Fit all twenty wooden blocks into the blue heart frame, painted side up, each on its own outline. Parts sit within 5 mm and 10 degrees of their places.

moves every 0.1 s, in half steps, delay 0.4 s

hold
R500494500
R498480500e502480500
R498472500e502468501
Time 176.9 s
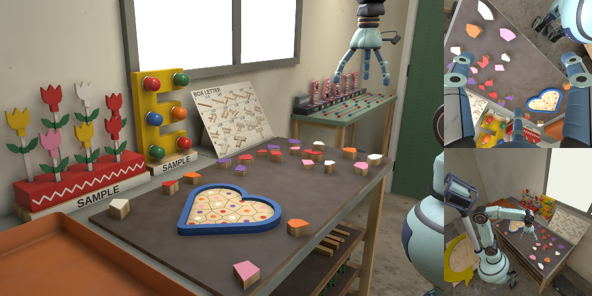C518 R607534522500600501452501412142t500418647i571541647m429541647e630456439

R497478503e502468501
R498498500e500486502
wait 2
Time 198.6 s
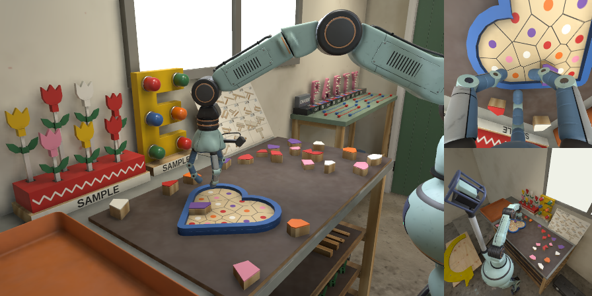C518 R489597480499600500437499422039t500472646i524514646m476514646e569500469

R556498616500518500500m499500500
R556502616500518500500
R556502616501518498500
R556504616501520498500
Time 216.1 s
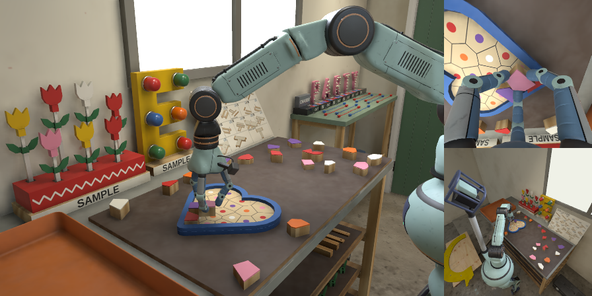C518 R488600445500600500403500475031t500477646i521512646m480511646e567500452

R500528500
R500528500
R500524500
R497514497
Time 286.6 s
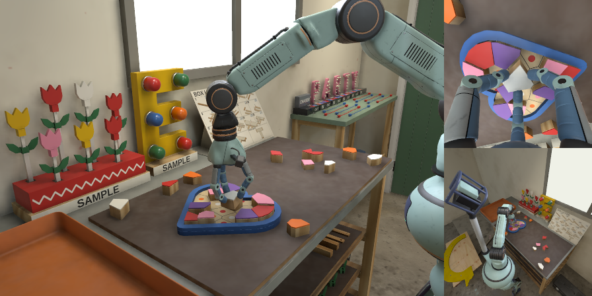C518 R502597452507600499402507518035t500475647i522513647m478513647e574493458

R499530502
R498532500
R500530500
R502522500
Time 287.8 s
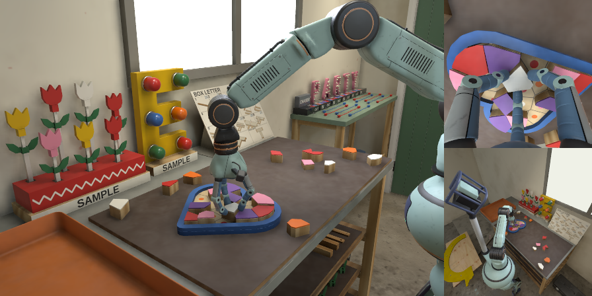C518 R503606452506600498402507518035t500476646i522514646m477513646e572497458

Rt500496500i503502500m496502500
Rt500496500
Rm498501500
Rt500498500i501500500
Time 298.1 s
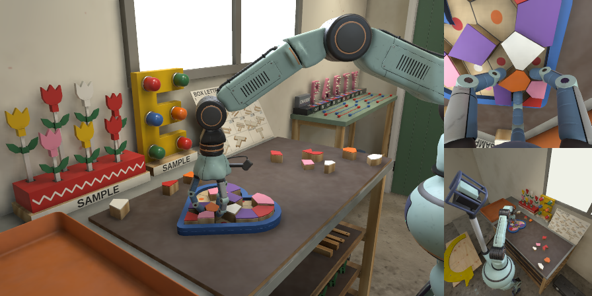C518 R491607452499600500453500412045t500470647i526515647m473515647e568504458

R582464571
R595480581500498498500
R598490584501498498500
R597492582501498498500
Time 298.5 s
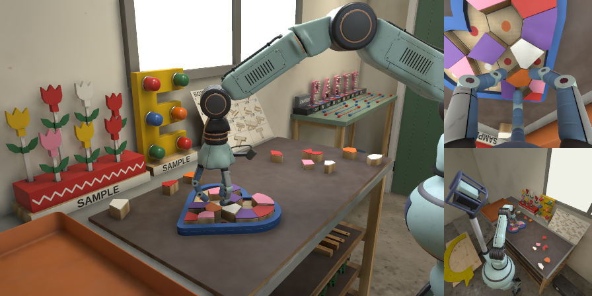C518 R495599456499600500454500411042t500471647i525514647m475514646e572498459

R600494584
R598496584500498500500
R598500584
R598500584500498498500
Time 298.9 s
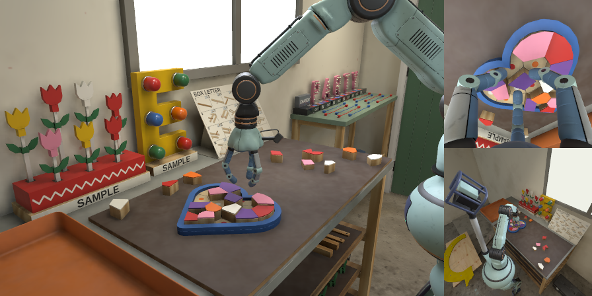C518 R516595474499600500455500411042t500471647i525514647m474514646e584482468

R598502584501496498500
R598504584
R598504584
R598506584500498498500
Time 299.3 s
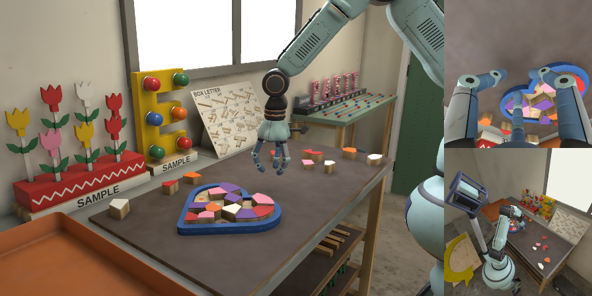C518 R537594492498600500456499410042t500471647i525514647m474514646e597472476

R595510583
R596512584502498500500
R598516584502498500500
R593520581501498498500
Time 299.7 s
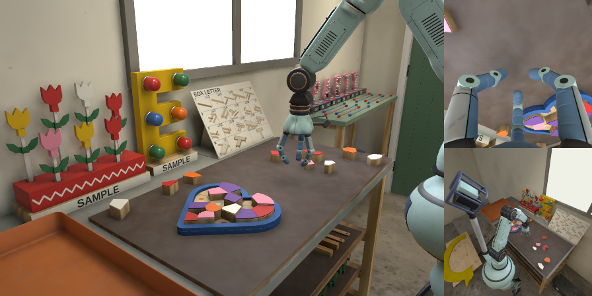C518 R559595510498600500458499409042t500471647i525514647m474514646e608466483

R580522570501498498500
R562524555
R542524538
R523520521
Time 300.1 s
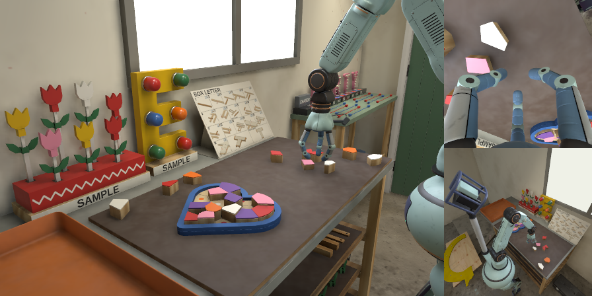C518 R580598528498600500460499408042t500471647i525514647m474514646e616465491

R511510510502498500500
hold
R500500500500500500500
hold
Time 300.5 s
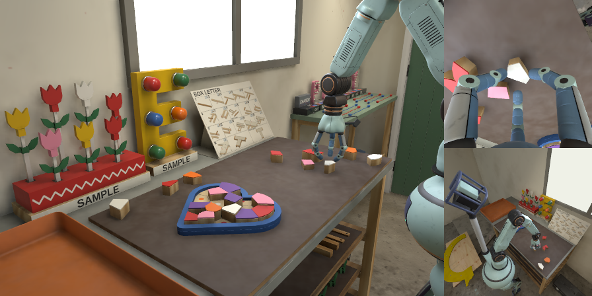C518 R592603539499600500460500408042t500471647i525514647m474514646e620468499

hold
R496504501
R496510499500498500500
R496516499
R498516500
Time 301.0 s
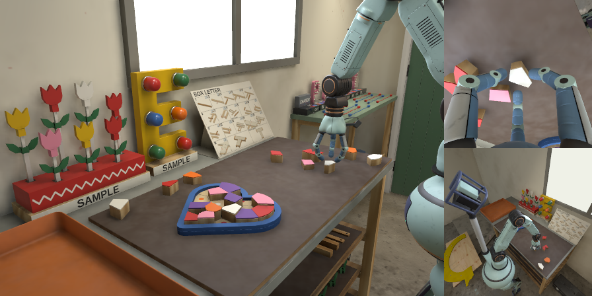C518 R593604540499600500461500408042t500471647i525514647m474514646e620468501

R500514500
R500510500
hold
hold
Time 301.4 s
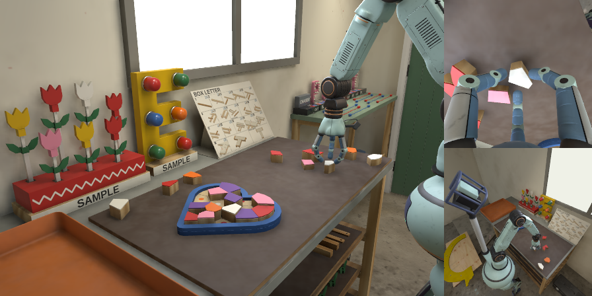C518 R592606540499600500462500408042t500471647i525514647m474514646e619469502

Rt500506500i496498500m504498500
hold
Rt500506500i495498500m504498500
Rt500506500i495497500m504498500
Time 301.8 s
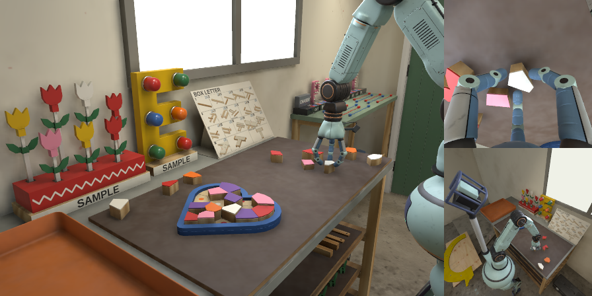C518 R592608540499600500462500408042t500471647i525514647m474514646e618471503

Rt500501500i500499500m504498501
Rt500502499i498498499m501500500
Rt500505498i494496497m505498498
Rt500508497i491495496m506497496
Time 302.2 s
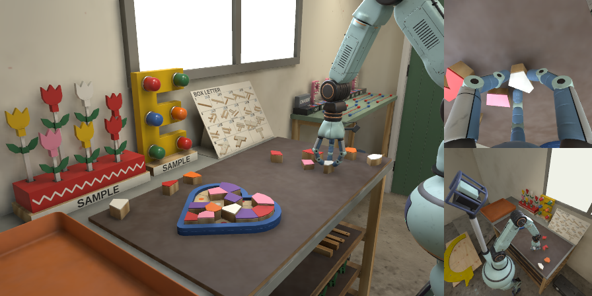C518 R592608540499600500462500408032t500477647i521513647m478512646e618471503

hold
Rt500506498
Rm506497498
hold
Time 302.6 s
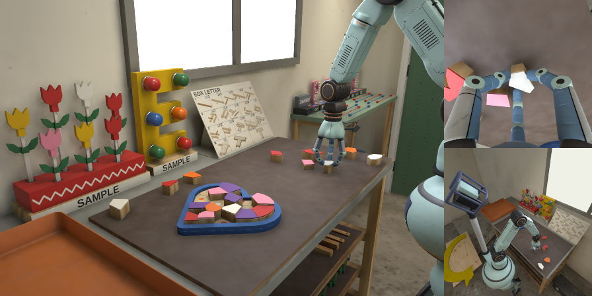C518 R592608540499600500462500408030t500478647i521512647m480512647e618471503

hold
R500482500500504500500
R497460497500510500500
R482434484500520500500
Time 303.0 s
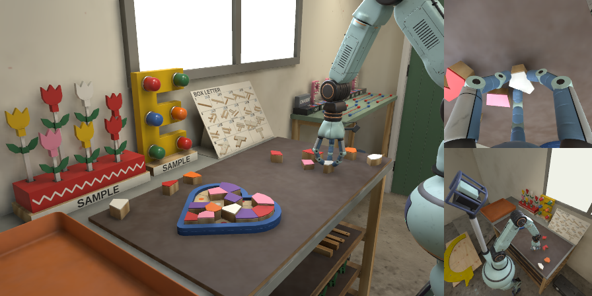C518 R592608540499600500462500408029t500479647i520513647m480511646e618471503

R459420466500526500500
R434432446500528500500
R414452432500530498500
R402466424498530499500
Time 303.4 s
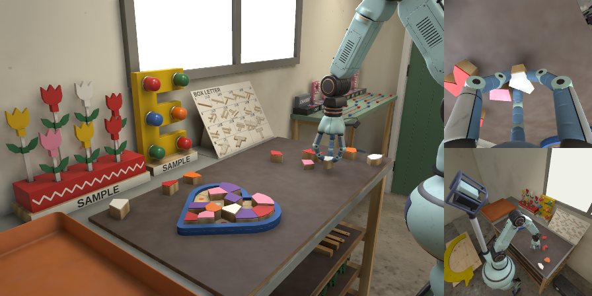C518 R591602539499600501457500410029t500479647i520513647m480511646e619468500

R401474420498528500500
R401482420498528500500
R401486420498528500500
R399490421499530502500
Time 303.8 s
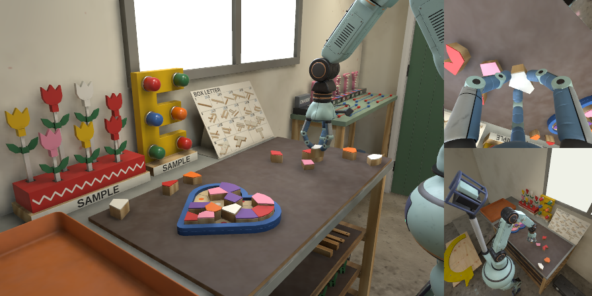C518 R576589527500600501438501421029t500479647i520513647m480511646e620462488

R397494419499530502500
R399498419498530500500
R399498419498530500500
R399502419499528502500
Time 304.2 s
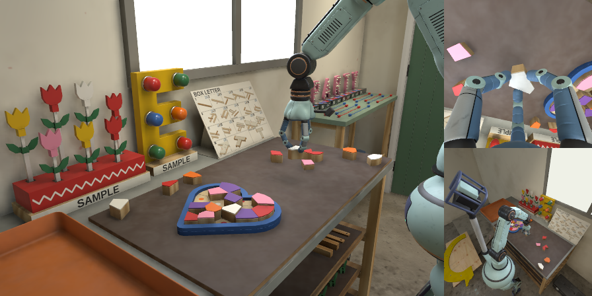C518 R555584509500600501423501436029t500479647i520513647m480511646e613463481

R399504419499528502500
R399508419499528502500
R397510419500530500500
R397514419500530500500
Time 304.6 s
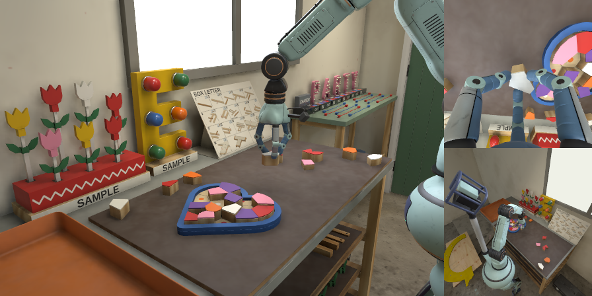C518 R533583492500600501411500455029t500479647i520513647m480511646e602468476

R399518421499528502500
R402522422499528502500
R404528424499528502500i493494497m507498498
R417536435500526502500
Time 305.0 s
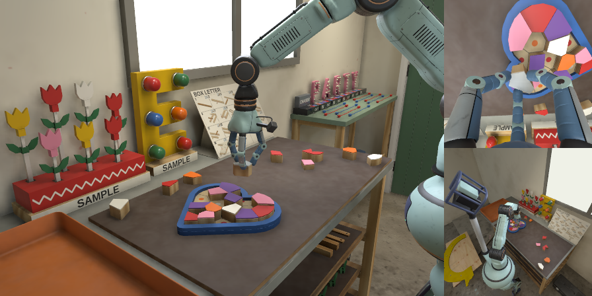C518 R511584474500600501403501476029t500479647i520513647m480511646e588478469

R437538451500524502500
R462534470499518502500
R482526486499510502500
R493514497
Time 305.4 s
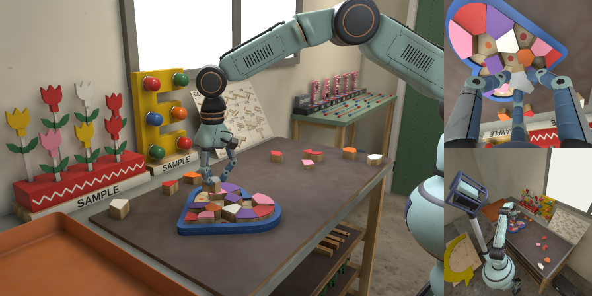C518 R490589457500600501400500497029t500479647i521512647m480512646e573495461

hold
hold
hold
R499502502500504500500
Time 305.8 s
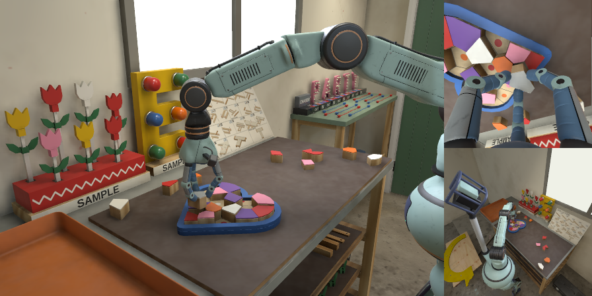C518 R483596451500600500400500508029t500479647i521512647m480512646e566508456

R499508502500506500500
R499512502
R500514500
R500520500i492495497m505497498
R500526500
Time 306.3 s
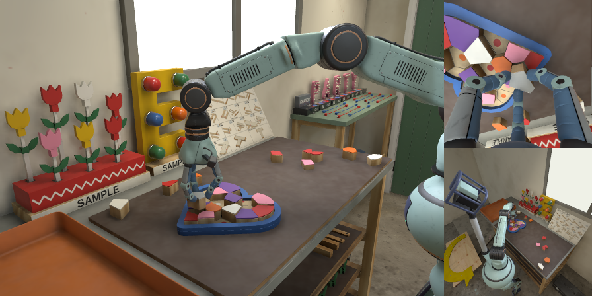C518 R483596451499600500400499509029t500479647i521512647m480512646e566509457

R500526500
R500520500
hold
R500504500
